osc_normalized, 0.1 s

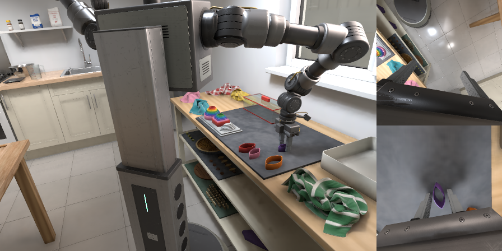R 294 -448 34, 0 1 -100, -79 -61 -1, 39. L 380 507 499, 0 0 -100, 0 100 0, 110. Base. Camera -730 -452 589, 83 38 -40, 39 -92 -8

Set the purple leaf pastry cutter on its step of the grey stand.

[0.000, 0.000, 0.000, 0.000, 0.000, 0.000, 0.62, 0.000, 0.000, 0.000, 0.000, 0.000, 0.000, -1.00, 0.000, 0.000, 0.000]
